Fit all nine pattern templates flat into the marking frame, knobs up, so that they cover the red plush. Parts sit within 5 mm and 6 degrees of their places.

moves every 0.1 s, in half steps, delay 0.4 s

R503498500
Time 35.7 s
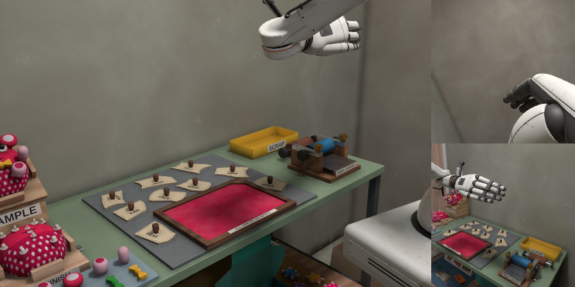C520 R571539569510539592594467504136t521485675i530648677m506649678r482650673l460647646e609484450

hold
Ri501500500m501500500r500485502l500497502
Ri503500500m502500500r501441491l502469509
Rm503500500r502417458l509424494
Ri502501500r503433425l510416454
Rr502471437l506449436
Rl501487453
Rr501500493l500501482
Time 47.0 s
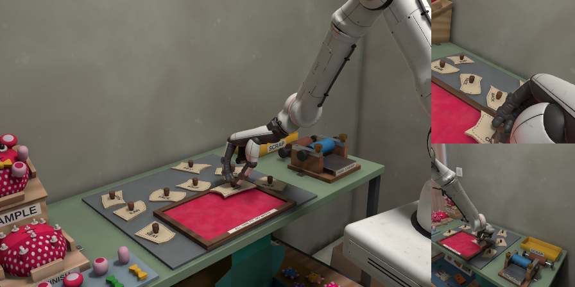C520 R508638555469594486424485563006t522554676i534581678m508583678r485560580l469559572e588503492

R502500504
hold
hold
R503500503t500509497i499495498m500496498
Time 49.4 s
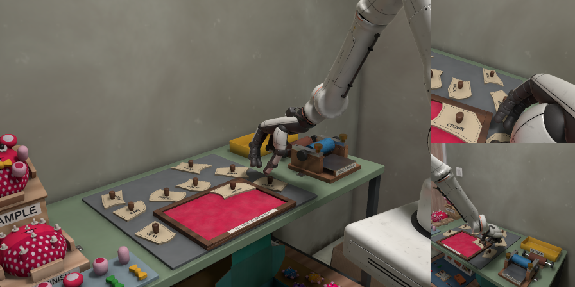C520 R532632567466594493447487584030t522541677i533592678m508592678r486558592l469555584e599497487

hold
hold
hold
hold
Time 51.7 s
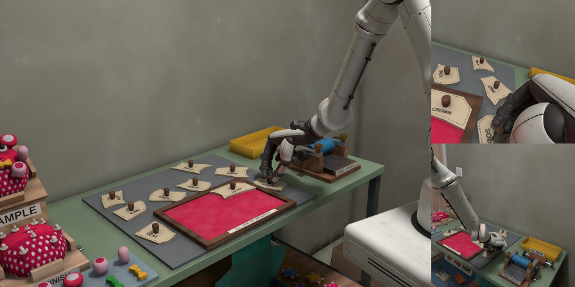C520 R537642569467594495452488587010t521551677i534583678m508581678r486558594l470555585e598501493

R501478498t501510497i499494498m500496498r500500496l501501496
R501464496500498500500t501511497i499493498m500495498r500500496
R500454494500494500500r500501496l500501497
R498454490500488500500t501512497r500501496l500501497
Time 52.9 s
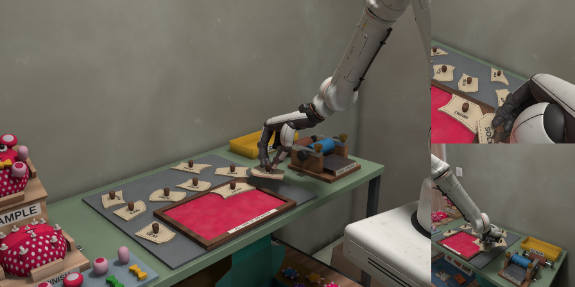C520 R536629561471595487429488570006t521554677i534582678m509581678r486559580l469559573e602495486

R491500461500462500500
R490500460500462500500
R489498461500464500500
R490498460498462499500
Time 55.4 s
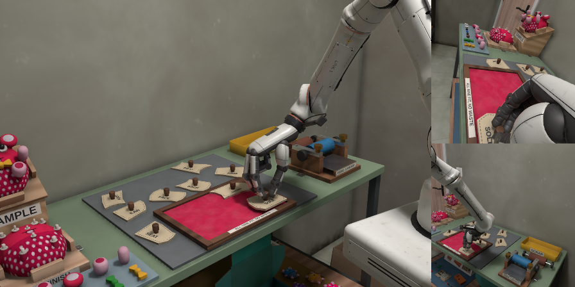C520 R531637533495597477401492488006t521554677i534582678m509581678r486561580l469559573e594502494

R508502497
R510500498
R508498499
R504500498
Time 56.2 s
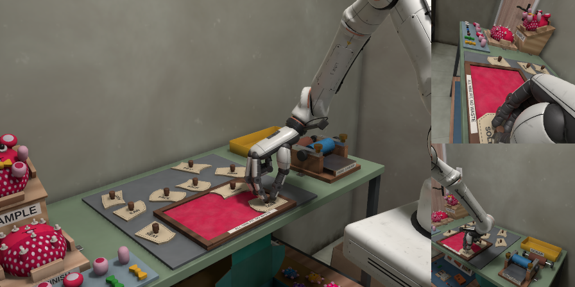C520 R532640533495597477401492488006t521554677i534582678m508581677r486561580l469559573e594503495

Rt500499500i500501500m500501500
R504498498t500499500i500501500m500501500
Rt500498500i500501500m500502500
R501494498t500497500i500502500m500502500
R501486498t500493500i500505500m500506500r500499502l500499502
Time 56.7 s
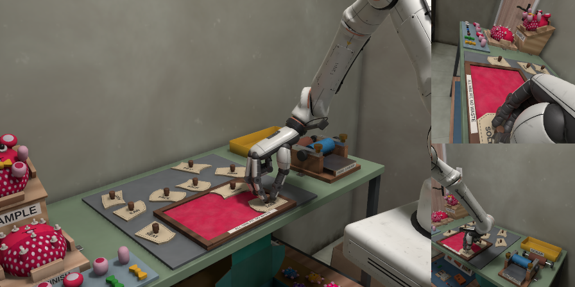C520 R532640533495597477401492488007t521554676i534583678m508581678r486561580l469559573e594503495

R501478498t500489500i500510499m500512500r500496504l501497504
R499476504i500507499m501509500r500498508l501498508
R494476510500504500500i500503500m501503500r500499506l500499505
R482478524497510500500r500500504l500500503
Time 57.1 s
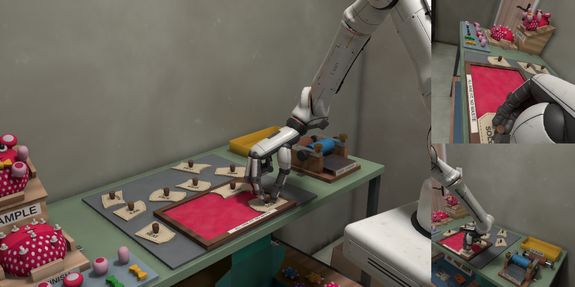C520 R532639533495597477401492488011t521552677i534585679m508584678r486561580l469559573e594503495

R470482538497518500500r500500503l501500502
R455488559497526500500r500500503l501500502
R445492574497532503500r500500503l501500502
R441494578497536503500r500500503l500500503
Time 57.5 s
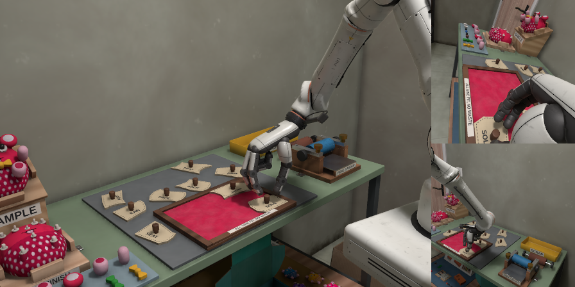C520 R531635534495597477401492489031t521541676i534593678m509594678r486558587l469556580e595501492

R441496578500536503500r500500503
R439498580500536503500l500499502
R439498580500538506500
R439498580500538506500
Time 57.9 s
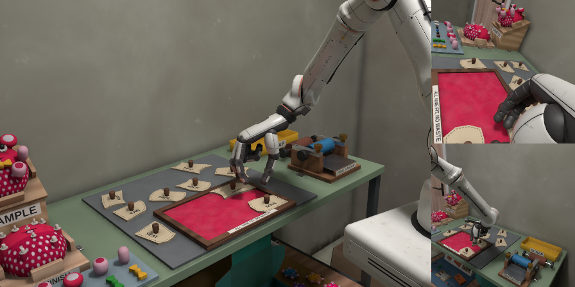C520 R521632546491596475401492508031t521541676i534593678m509593678r486557591l470556582e592504496

R441498578502536504500l501500500
R441498578502536504500
R441498578502538504500
R439498580503538505500
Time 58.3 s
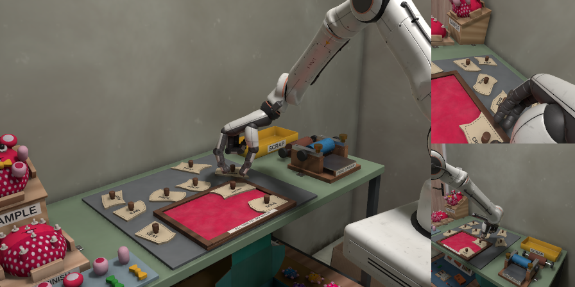C520 R505632566481595476408492538031t521541676i534593678m509593678r486557594l469555585e586512502

R438496578503536505500
R439498577503536505500
R440498575503536505500
R451500560505530504500
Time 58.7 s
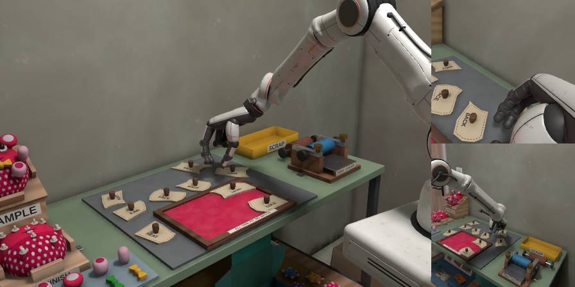C520 R491632584474595480422491561031t521541676i534593678m509593678r486557594l470555585e580520506

R464500545505522504500
R478504529503514503500
R488508516503508503500
hold
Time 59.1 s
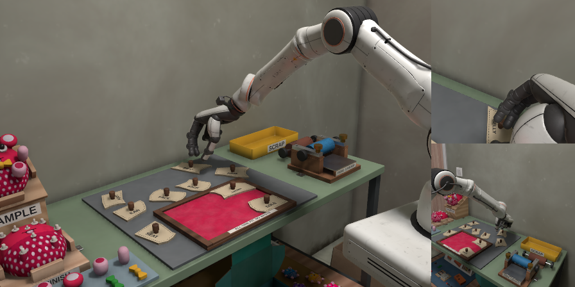C520 R478632601467594487440490579031t521541676i534593678m509593678r486557594l470555585e573531509

R500500500503502500500
hold
hold
hold
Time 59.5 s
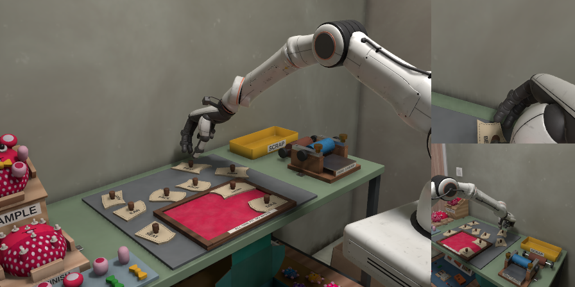C520 R473634607465593491447489584031t521541676i534593678m509593678r486557594l470555585e570535510

hold
hold
R504498498
hold
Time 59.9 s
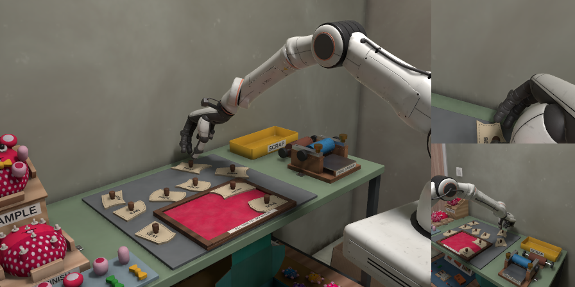C520 R473634607465593492448488584031t521541676i534593678m509593678r486557594l470555585e570535510

hold
R503498500
hold
R503506500t500505500i500494500m500495500
R503522500
R501530498i499494500m500495500
R500528500t500504500i499494500m500495500
R500520500t500504500i500494500m500495500
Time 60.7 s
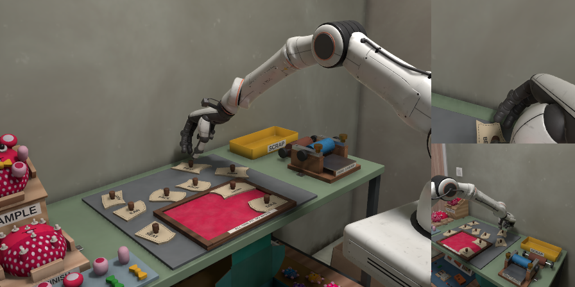C520 R473634607465593492448488584031t521541676i534593678m509593678r486557594l470555585e570535510

R503514500t500504500i500494500m500495500
R503504500t500504500i500494500m500495500
Rt500499500i500498499m500495500
R503500497t500499500i500499499m500495500
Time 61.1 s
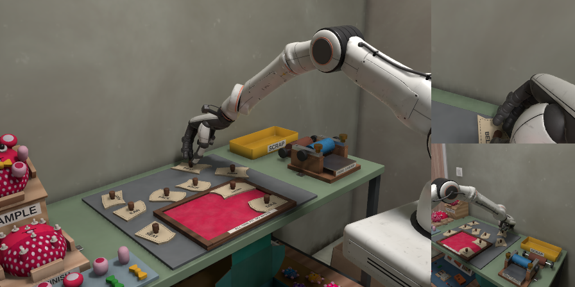C520 R473640607465593492448488584018t521546677i533585678m509586678r486557594l470555585e569538511

Rt500502500i500497499m499500500
Rt501508498i499495499m500499499r500500499l500500499
Rt501513497i498493498m500497498r500500496l501500496
Rt501515495i498491497m500494497
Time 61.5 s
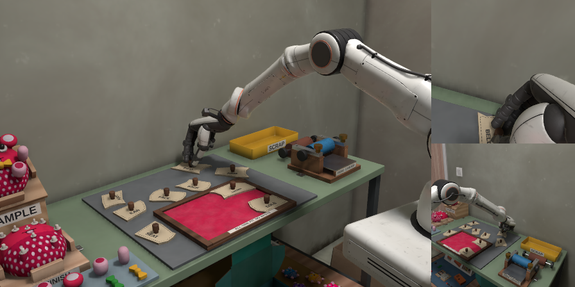C520 R473642607465593492448488584010t521549677i534580679m509580678r486557594l470555585e569539512

R501494498r500500496l501501496
R503486500r500500496l501501496
R503470497t502514496r499500496
R505456494500498500500r499501496l500501497
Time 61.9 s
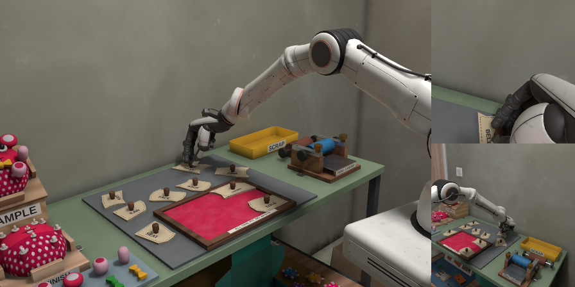C520 R473642607465593492448488584008t521550677i534579678m509579678r486557592l470555583e569539512

R508450481500492500500r500501496l500501497
R517456465500486500500
R526464446500478500500r500501496l500501497
R534476429500470497500
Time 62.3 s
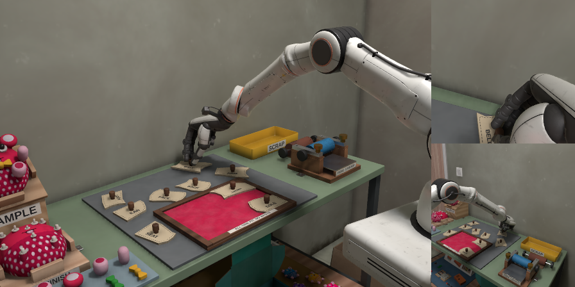C520 R473639607465593492448488584007t521551676i534578678m509579677r486557587l471556578e570537511

R539488418500466497500
R540494413498466499500r499502498l500501499
R539498412498466499500
R539498412497464497500
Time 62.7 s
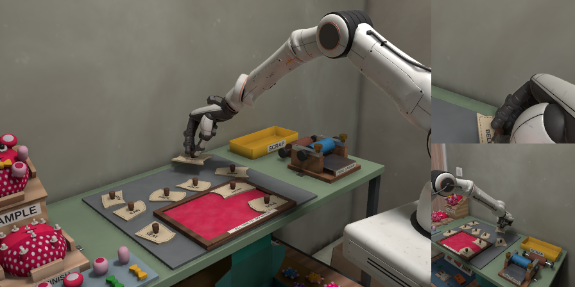C520 R477630597467594488437487577007t521551676i534578678m509579677r486558582l470558574e575525506

R537500411497462497500
R537500413498464499500
R539498412498464499500
R539498412497464497500
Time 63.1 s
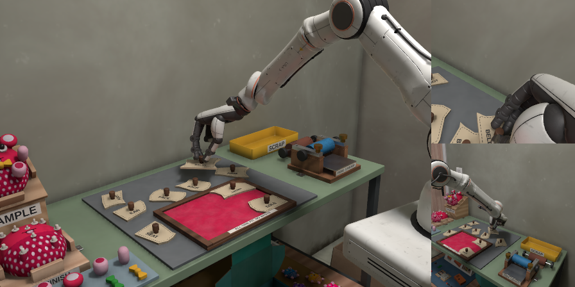C520 R485628581471594483422487561007t521551676i534578678m509579677r486560580l469559573e579517502

R539500412497464497500
R539500412498464499500
R537498413498464499500
R539498412497464497500
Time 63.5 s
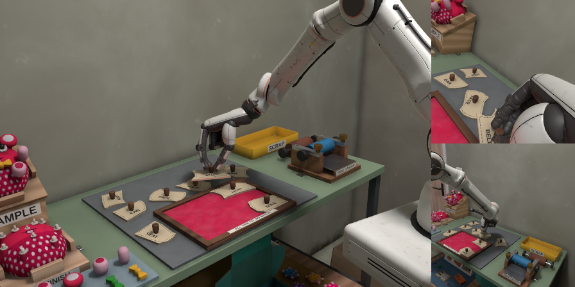C520 R494628559479595477407488536007t521551676i534578678m509579677r486560580l469559572e583509497

R537500411497464497500
R537502411498464499500
R532508422498468499500
R527516438498476499500
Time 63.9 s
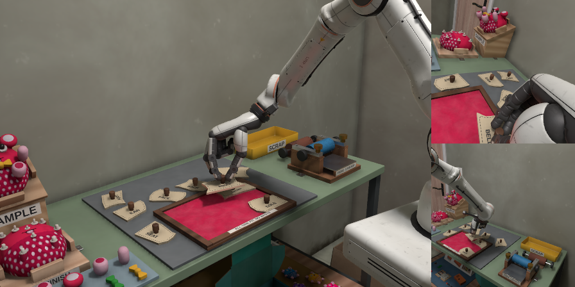C520 R501628542485595474402488513007t521551676i534578678m509579677r486560580l469559572e585505493

R520526459498484499500t504514496r500501499
R512530476497490500500
R506526490497494500500
R504516495
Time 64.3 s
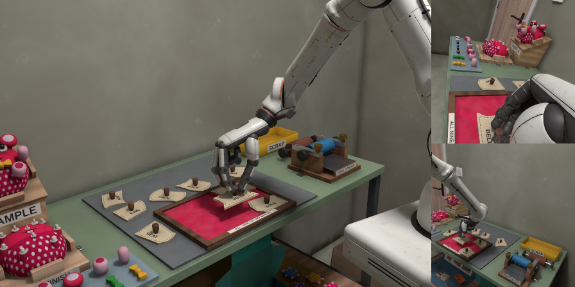C520 R509629523493596472401489488007t521551676i534578678m509579677r486560580l469559572e587501489

R503506497
R501502498
hold
hold
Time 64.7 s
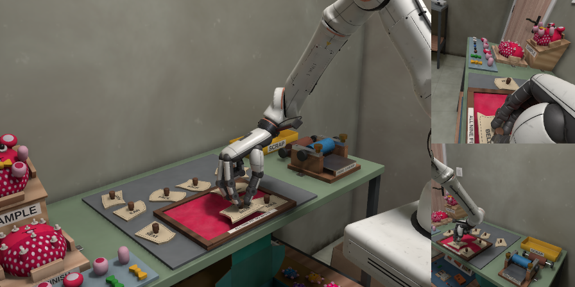C520 R512636517495595471403489480007t521551676i534578678m509578677r486561579l469559572e585503490

hold
R503502500494502500500
R504506501490504499500
R504508501493504499500
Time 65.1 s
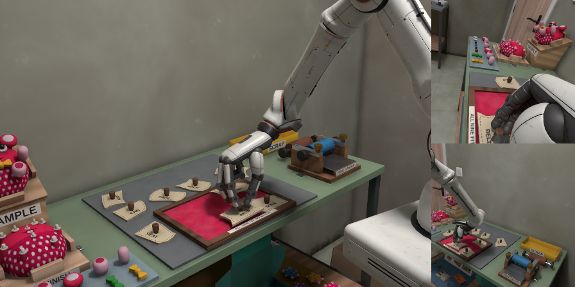C520 R512637517496595470403489480007t521551676i534578678m509578677r486561579l469559572e584504491

R503508500
R503508500
R506506500
R510502501
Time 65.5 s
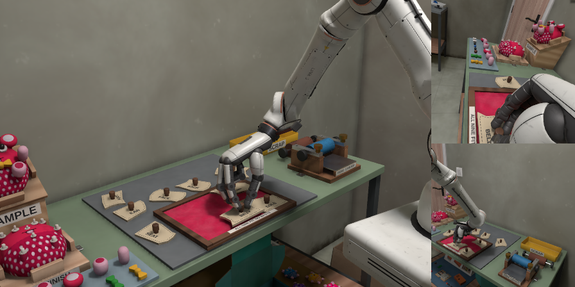C520 R512638517496594466402489482007t521551676i534578678m509578677r486561579l469559572e584506493

R513500500
hold
hold
R504502498t502510497i498493498m499495498
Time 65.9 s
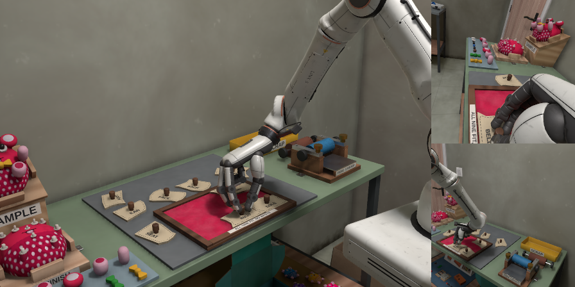C520 R512640517495594466402489482007t521551676i534578678m509578677r486561579l469559572e584507494

Rt501504499i499498499m500498499
Rt500499500i500501500m500501500
R504498498t500498500i500501500m500501500
Rt500498500i500501500m500502500
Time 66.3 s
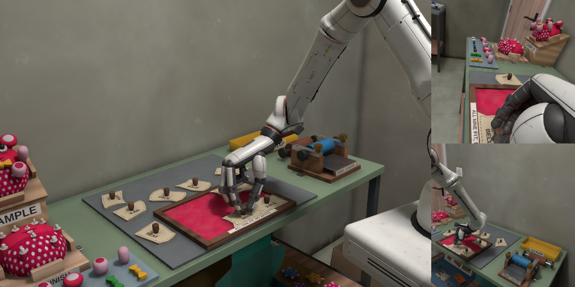C520 R513640518495594466402489482006t522551676i534579678m509579678r486561579l469559572e584506494

R503494497t500497500i500502500m500502500
R501486498t500495500i500507500m500507500r500499502l500499502
R501478498t500491500i501514500m500513500l500500504
R497476497t500494500i499510499m500510500r500498509l500499505
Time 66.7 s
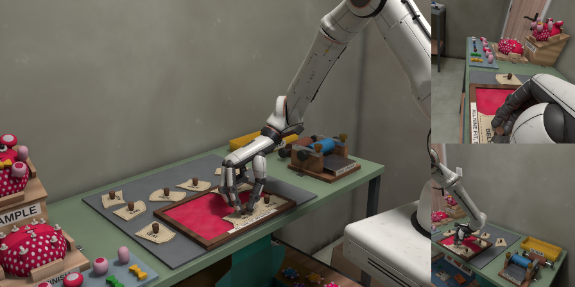C520 R514640518495594466402489482010t521549676i535581679m509581678r486561579l469559572e584506494

R490476494500504500500i499504499m500504500r500498506l502496506
R474478491500510500500l501497507
R455480485500518500500r500498505l501499505
R432486478500526500500i500499500l501500503
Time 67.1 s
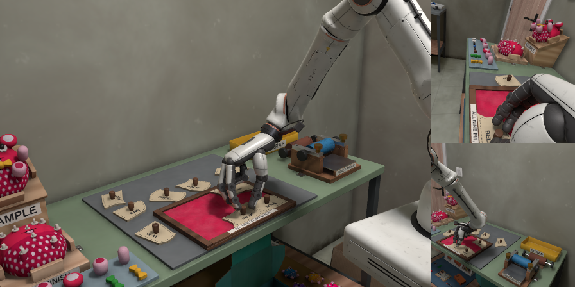C520 R514637518495594466402489482023t521544676i535589679m509588678r486560581l468559574e585505493

R416490472502530501500r500500503l501500502
R408496469502534501500r500501502
R407496470502536501500r500501502
R407496470503534503500
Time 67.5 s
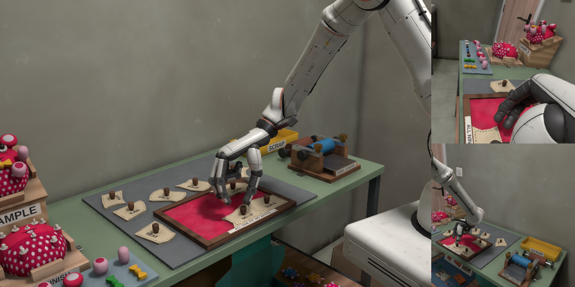C520 R507633516493594466401489490031t521540676i534593678m509592678r486557588l469556582e585502489

R408496469503534503500
R408498469503534503500
R410498470503534503500
R426500476503528503500
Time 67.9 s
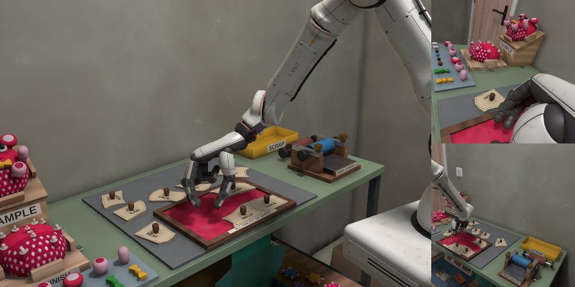C520 R487632510486594468402490514030t521541676i534592678m509592678r486557593l470556584e579501481

R449502483503520503500
R471504491503514503500
R485506493
R494504498
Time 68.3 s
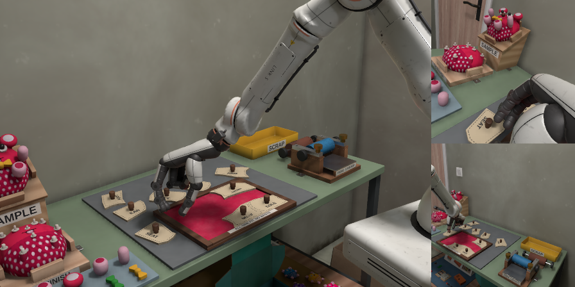C520 R466632503478594473408490538030t521541676i534592678m509592678r486557593l470556584e571502474

hold
hold
R503498500500502500500
hold
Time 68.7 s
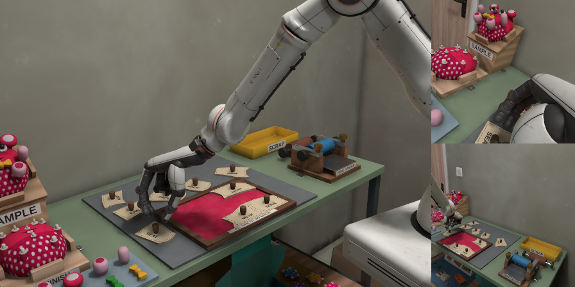C520 R457634501475594477413489548030t521541676i534592678m509592678r486557593l470556584e567503471

hold
R501512498t500502500i500498500m500498500
R501526498t500504500i500496500m500496500
R501532498t500504500i500496500m500496500
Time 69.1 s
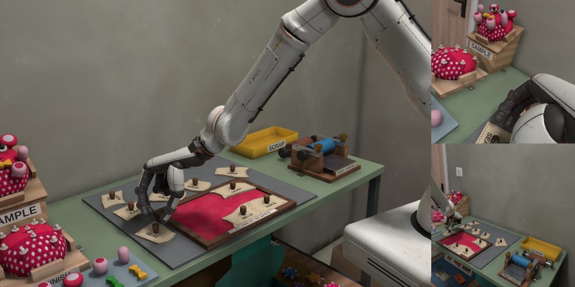C520 R457634501475594477413488548030t521541676i534592678m509592678r486557593l470556584e566504471

R500524500t500504500i500495500m500495500
R503516500t500504500i500495500m500495500
R503506500t500504500i500495500m500495500
R503502500t500504500i500495500m500495500
